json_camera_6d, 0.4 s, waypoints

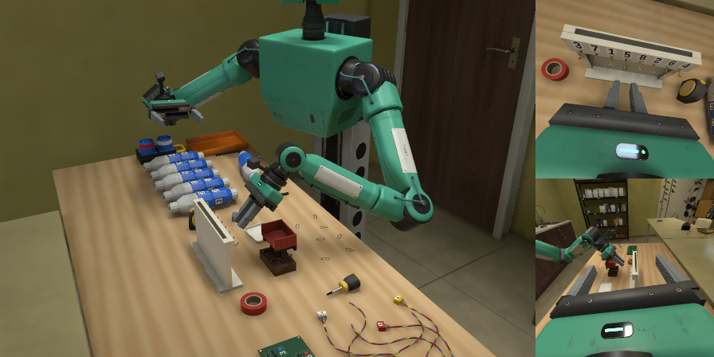R -248 -165 1511, 50 43 -75, -86 12 -50, 110. L -69 110 1359, -61 79 7, -41 -40 82, 19. Camera 814, -3 -90 -44
{"right": {"position": [-0.248, -0.165, 1.511], "rotation": [0.123, -0.893, -0.433, -0.859, 0.122, -0.497], "gripper": 0.110}, "left": {"position": [-0.069, 0.110, 1.359], "rotation": [-0.675, -0.469, -0.569, -0.414, -0.398, 0.819], "gripper": 0.019}}

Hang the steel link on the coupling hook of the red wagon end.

{"right": {"position": [-0.248, -0.165, 1.511], "rotation": [0.124, -0.893, -0.432, -0.859, 0.122, -0.497], "gripper": 0.110}, "left": {"position": [-0.106, 0.135, 1.347], "rotation": [-0.677, -0.468, -0.568, -0.412, -0.398, 0.819], "gripper": 0.019}}
